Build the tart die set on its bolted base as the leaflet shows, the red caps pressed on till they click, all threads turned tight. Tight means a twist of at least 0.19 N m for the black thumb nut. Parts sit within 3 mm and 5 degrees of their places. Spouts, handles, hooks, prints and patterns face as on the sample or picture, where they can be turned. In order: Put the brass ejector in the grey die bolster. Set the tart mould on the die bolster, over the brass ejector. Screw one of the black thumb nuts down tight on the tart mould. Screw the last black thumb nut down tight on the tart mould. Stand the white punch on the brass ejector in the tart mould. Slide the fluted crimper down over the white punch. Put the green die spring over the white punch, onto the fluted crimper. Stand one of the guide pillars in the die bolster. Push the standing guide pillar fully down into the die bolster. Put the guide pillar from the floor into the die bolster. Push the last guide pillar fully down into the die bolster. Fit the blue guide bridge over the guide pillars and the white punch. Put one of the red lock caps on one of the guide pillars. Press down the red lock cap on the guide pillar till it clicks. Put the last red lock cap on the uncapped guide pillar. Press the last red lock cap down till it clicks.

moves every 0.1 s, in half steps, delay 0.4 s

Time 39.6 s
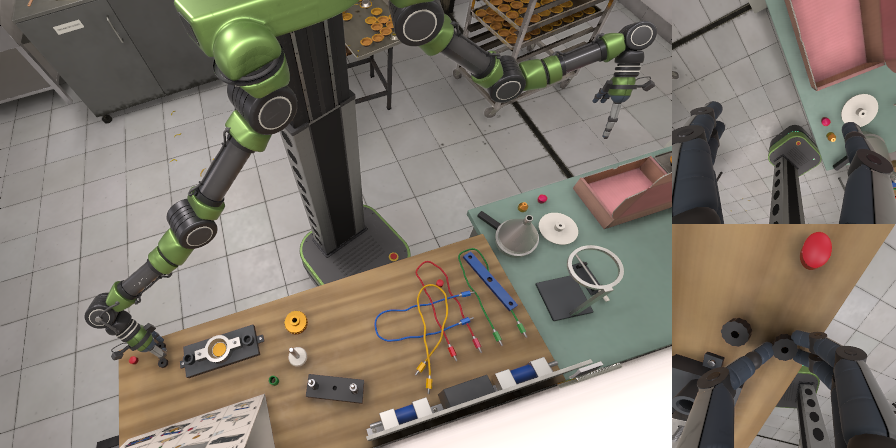C560 R333793317500600500427500568018t500481645i512516646m488516646e386708376 L686744478505600499482500402126t500575645i512426647m488426647e603710489

R499496503
R499492503
R504480501
R514466497
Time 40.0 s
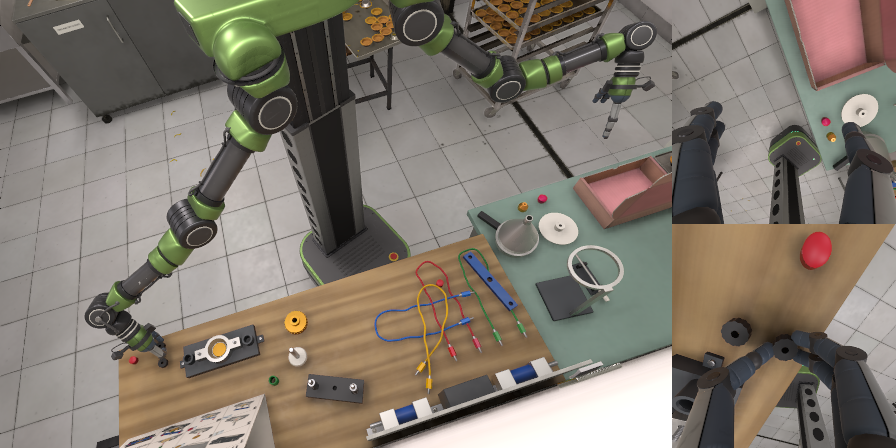C560 R333793317500600500427500568017t500482644i512516646m488516646e386708376 L686744478505600499482500402126t500575645i512426647m488426647e603710489

R538448493
R564434490
R592430491
R610436494500496500500
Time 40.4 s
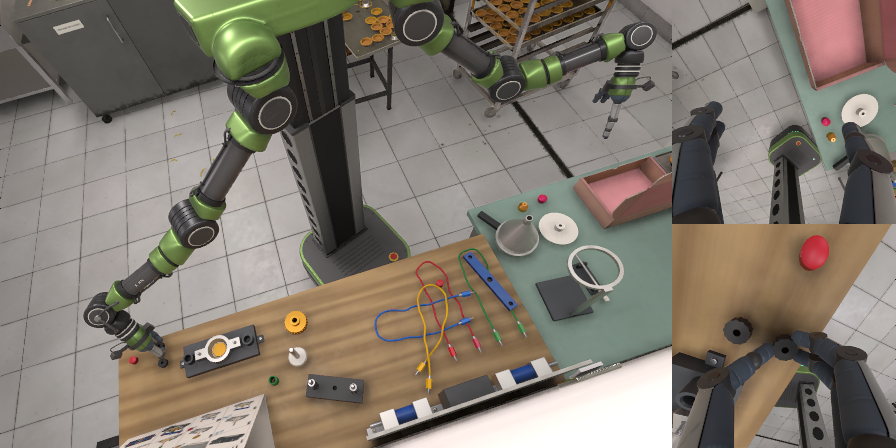C560 R333791316500600500427500568017t500482644i512516646m488516647e386709376 L686744478505600499482500402126t500575645i512426647m488426647e603710489

R620446499500490500500
R625458501500480500500
R628470504502474499500
R631482506501470497500
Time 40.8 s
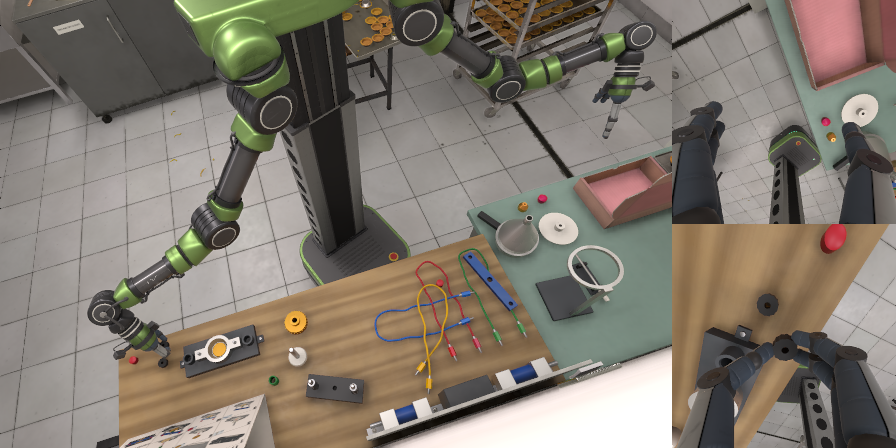C560 R344781315500600500427500568017t500482644i512516646m488516647e397719380 L686744478505600499482500402126t500575645i512426647m488426647e603710489

R632492507501468497500
R630500510501468497500
R620506511501470497500
R606510512499474498500
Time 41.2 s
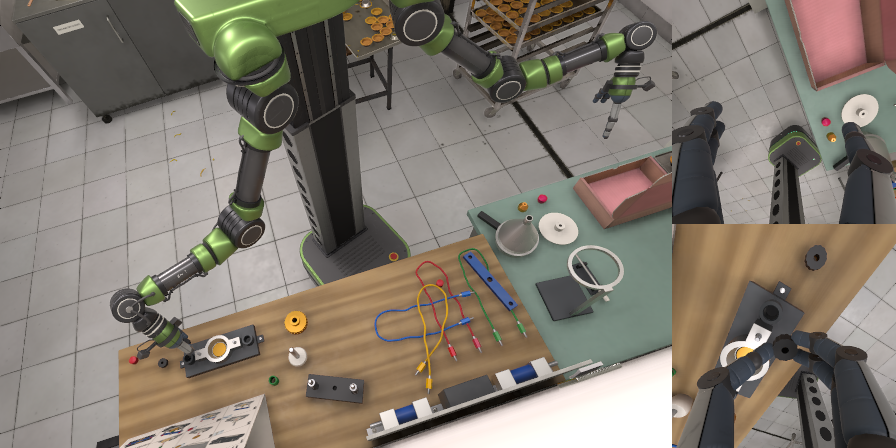C560 R365774315499600500420499560017t500482644i512516646m488516647e411729385 L686744478505600499482500402126t500575645i512426647m488426647e603710489

R579512509499482498500
R553514507
R527510504
hold
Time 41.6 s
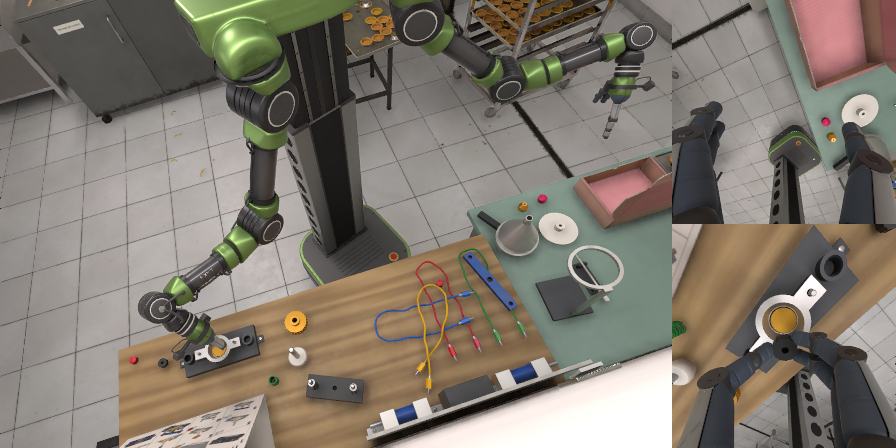C560 R386774316500600500411499545017t500482644i512516646m488516647e422734390 L686744478505600499482500402126t500575645i512426647m488426647e603710489

R501502502
hold
hold
hold
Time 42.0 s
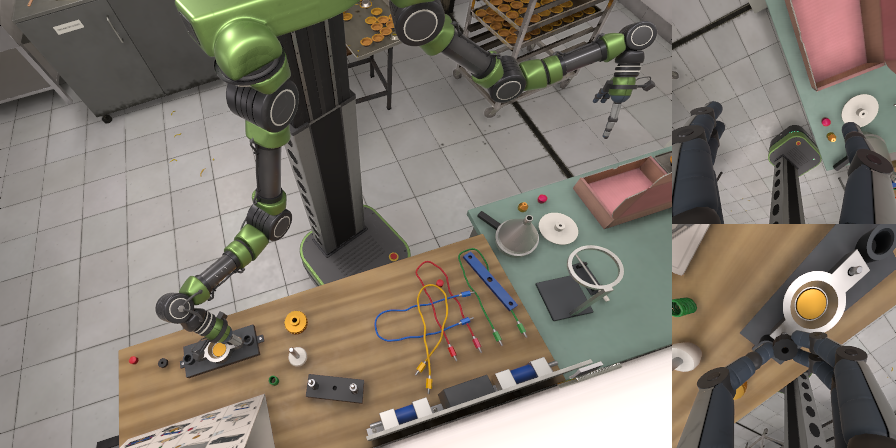C560 R396776317500600500408500539017t500482644i512516646m488516647e428736393 L686744478505600499482500402126t500575645i512426647m488426647e603710489

hold
R498502501503498501500
R497506499503498503500
R497510497506498504500
R497514499
R497514499
R498516501
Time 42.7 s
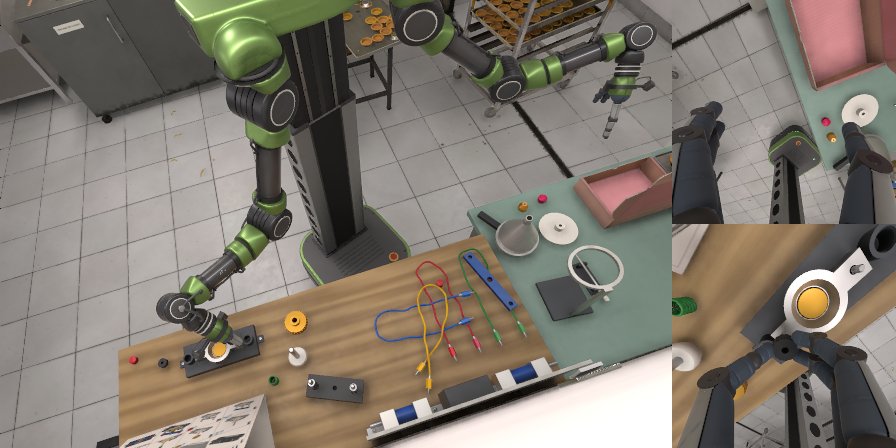C560 R396776317500600501408500539017t500482644i512516646m488516647e428737393 L686744478505600499482500402126t500575645i512426647m488426647e603710489

R498514501
R499514503
R499510503
hold
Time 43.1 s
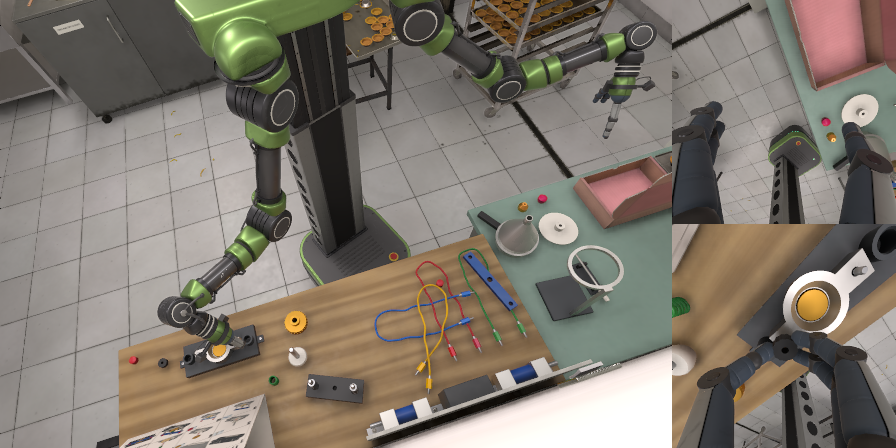C560 R395778316498600503408497538017t500482644i512516646m488516647e428736392 L686744478505600499482500402126t500575645i512426647m488426647e603710489

R498502501
hold
hold
R498502501500516500500
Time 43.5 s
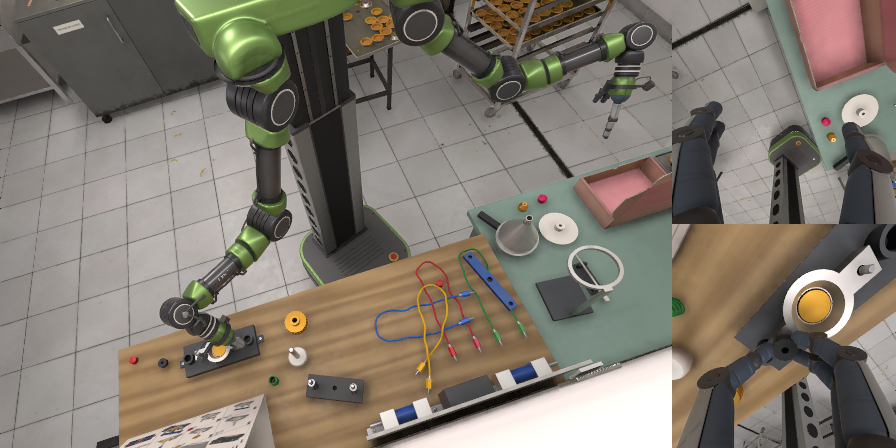C560 R395781317498600503408497538017t500482644i512516646m488516647e428736393 L686744478505600499482500402126t500575645i512426647m488426647e603710489

R497502499500532500500i500490497m500489496
R497502499500544500500
R497502499500548500500
R497502499498548501500
R496502499498548501500t500508498i500493498m500492497
R496502499500550500500t500503499i500497499m500497499
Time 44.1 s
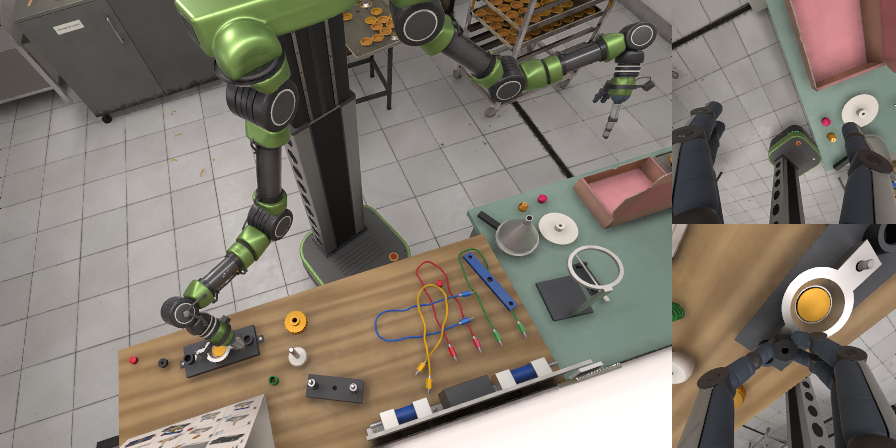C560 R395781317498600503411497545017t500482644i512516646m488516647e428737394 L686744478505600499482500402126t500575645i512426647m488426647e603710489

R496502499500548500500t500499500i500501500m500501500
R497502499500540500500t500498500i500502500m500502500
R496502501500528500500t500497500i500503500m500503500
R494504506500516500500t500496500i500504500m500504500
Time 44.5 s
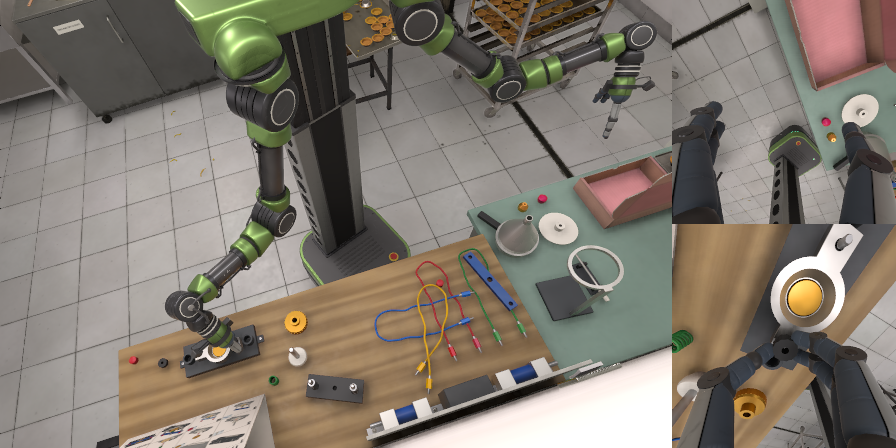C560 R395781316499600503426497567017t500482644i512516646m488516647e431738397 L686744478505600499482500402126t500575645i512426647m488426647e603710489

R487506513t500494500i500507500m500508500
R475504513498498501500t500496501m500506500
R462502507498492501500t500497501
R455500509498486501500
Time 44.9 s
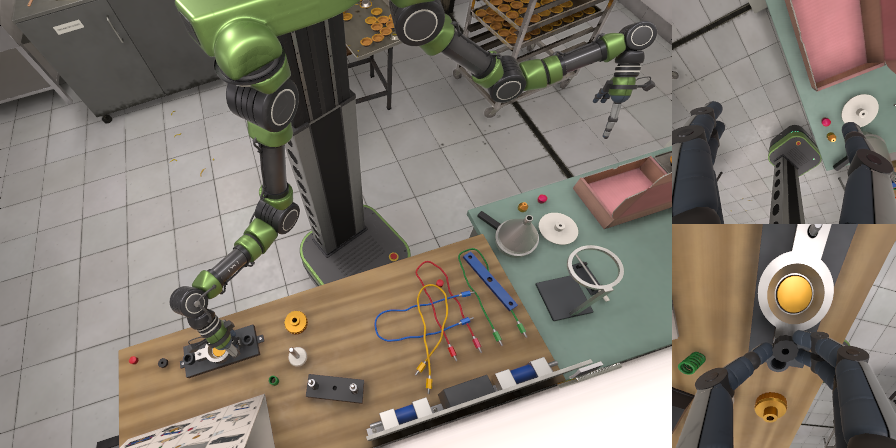C560 R395781316500600504444497582022t500479645i512518646m488519647e433739400 L686744478505600499482500402126t500575645i512426647m488426647e603710489

R455500518500484500500
R462500530500484500500t500504499
R476500540500484500500t500506499
R494500544499482498500t500507498
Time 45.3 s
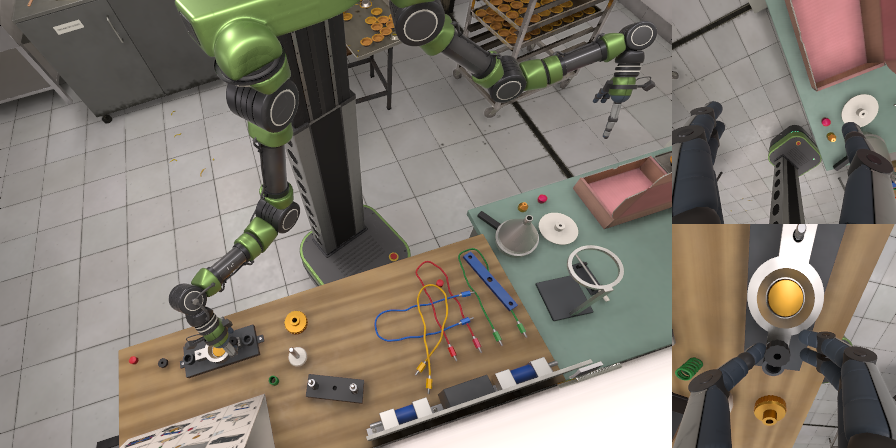C560 R392782318500600503445497583037t500471646i512525647m488525647e432739400 L686744478505600499482500402126t500575645i512426647m488426647e603710489

R512498542499482498500t500507499
R526498531500482500500t500503499
R535500515500482500500
R539502495500482500500t500498500
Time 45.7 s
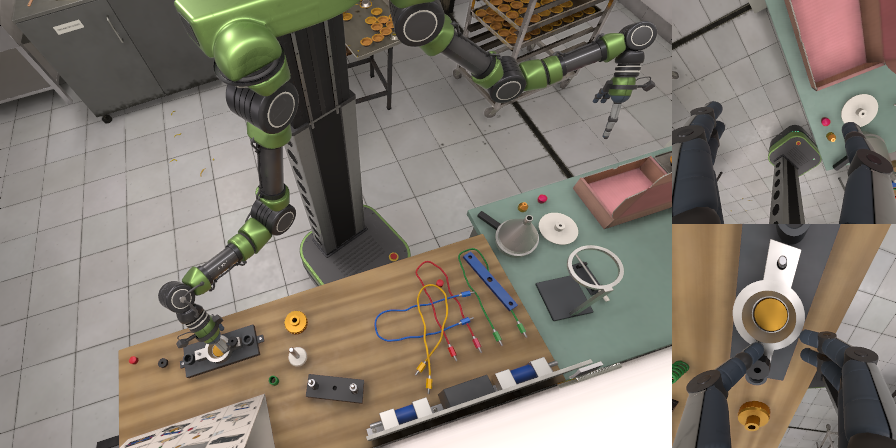C560 R386782321499600502438498578039t500470646i512525647m488525647e430738400 L686744477505600499482500402126t500575645i512426647m488426647e603710489

R537502479500482500500t500496501
R528502465499484498500t500493502
R516502454499484498500t500491503
R496502451499484498500t500490502
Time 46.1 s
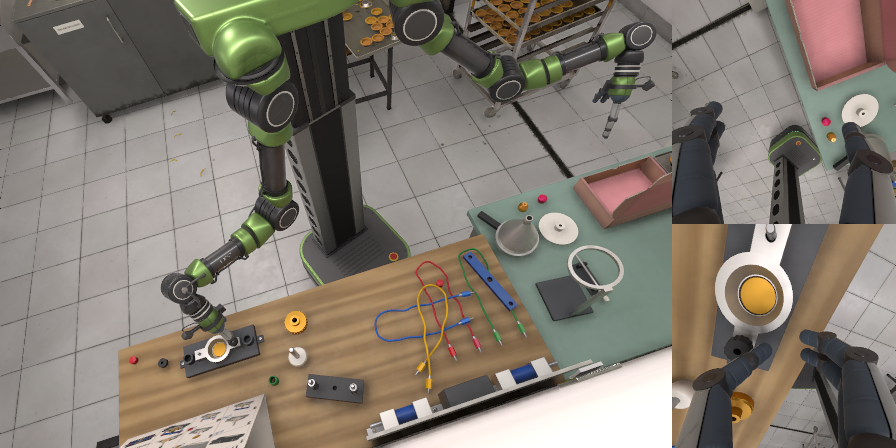C560 R389781327499600502431498572029t500479644i512525647m488526647e432739403 L686744478505600499482500402126t500575645i512426647m488426647e603710489

R479502452498484501500t500492502
R462502464498484501500
R456500482498484501500
R453498499497484499500t500501500
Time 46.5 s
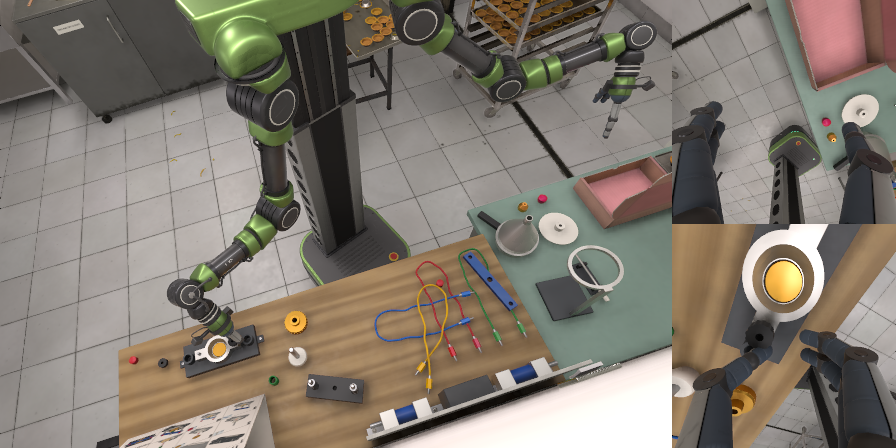C560 R395782323500600502424499565031t500477645i512525647m488525647e432739401 L686745478505600499482500402126t500575645i512426647m488426647e603710489

R457498515499484498500t500503499
R466498529500484500500t500505499
R477498538500484500500t500508498
R496500544500482500500t500509498
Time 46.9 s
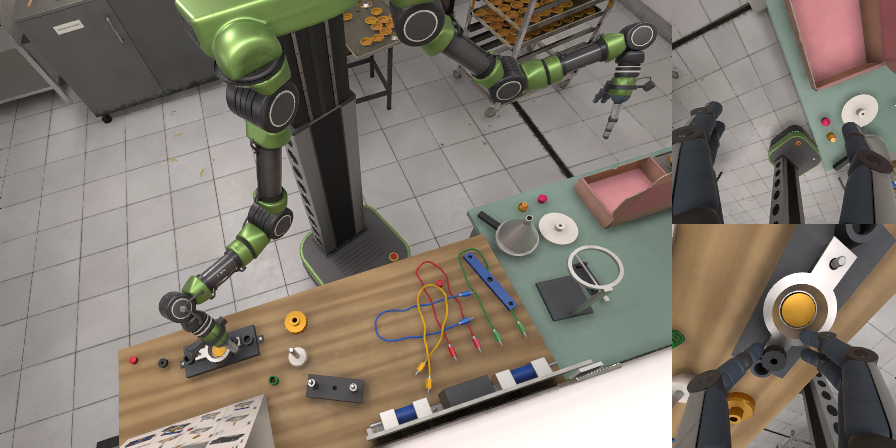C560 R390782316499600501418499557040t500468647i512525647m488525647e428737395 L686744477505600499482500402126t500575645i512426647m488426647e603710489

R516500545499482498500t500507499
R531500536499482498500t500502500
R540500524500482500500t500499500
R531500510t500497501
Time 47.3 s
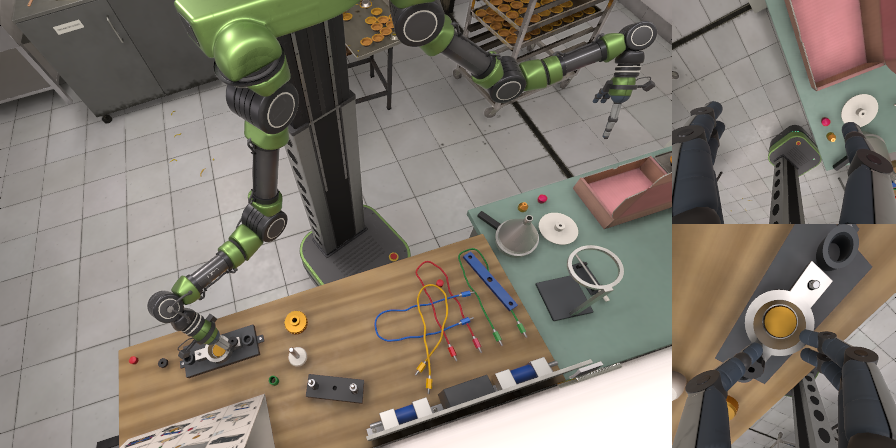C560 R384782318499600500414499550038t500470646i512525647m488526647e424736393 L686744477505600499482500402126t500575645i512426647m488426647e603710489

Rt500496501
hold
R498500501
Rt500499500
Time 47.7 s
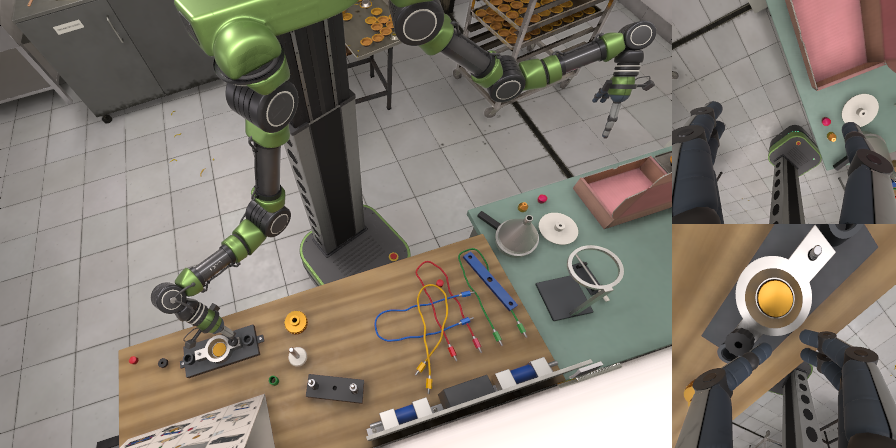C560 R387782325500600500409500542030t500478645i512525647m488526647e427737397 L686744478505600499482500402126t500575645i512426647m488426647e603710489

hold
hold
hold
hold
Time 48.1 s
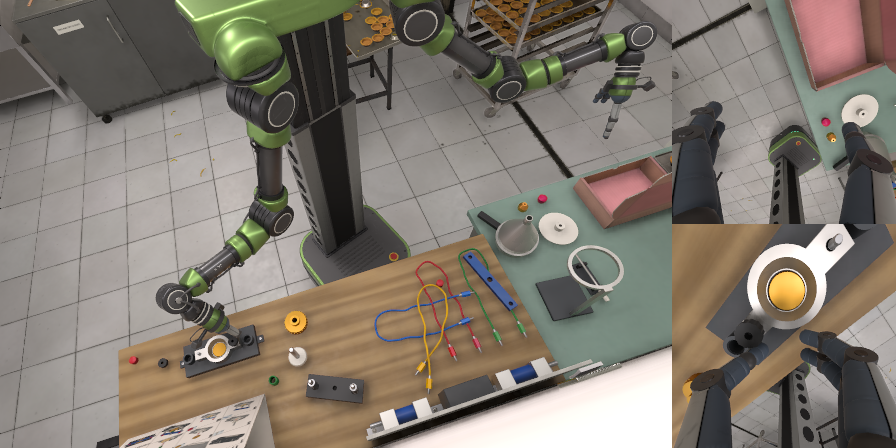C560 R390782325499600500408499539034t500474645i512525647m488526647e428738398 L686744478505600499482500402126t500575645i512426647m488426647e603710489

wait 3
R509500490
R519500481
R523500469
R517500462
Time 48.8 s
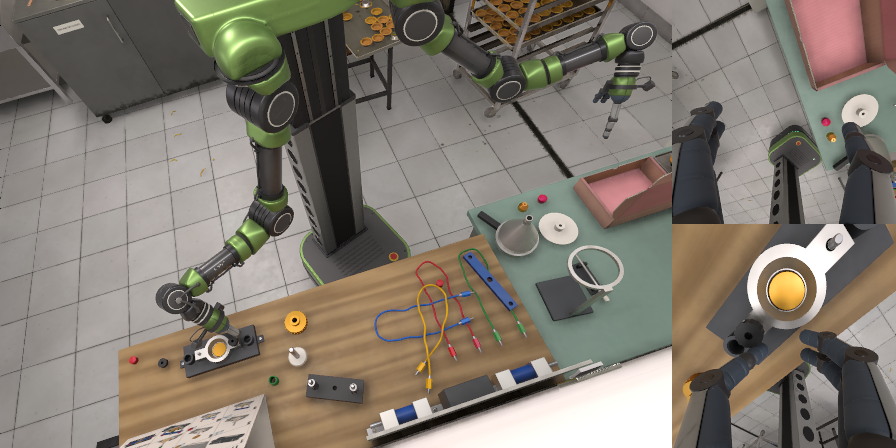C560 R390782325499600500408499539035t500474645i512525647m488526647e428738398 L686744478505600499482500402126t500575645i512426647m488426647e603710489

R505500458t500498501
R489500457t500499500
R476502466
R464500476499500498500
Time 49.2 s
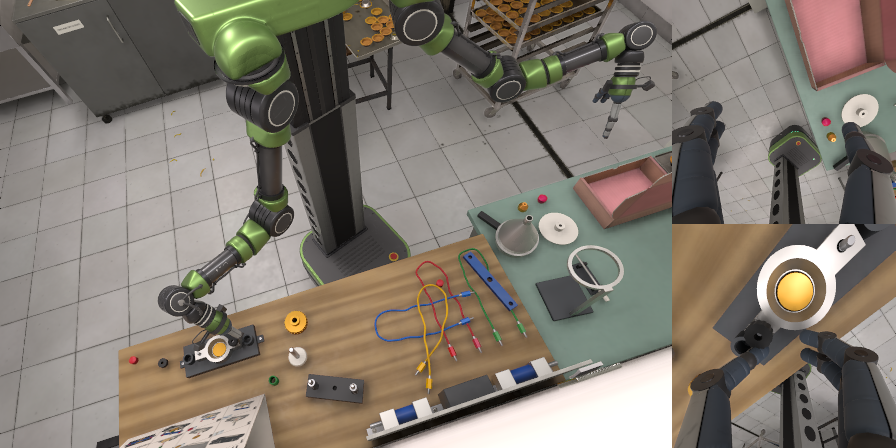C560 R392782323500600501408499539033t500475645i512525647m488526647e429738397 L686744478505600499482500402126t500575645i512426647m488426647e603710489

R459500493t500503500
R458498506
R462500519t500505499
R468500530
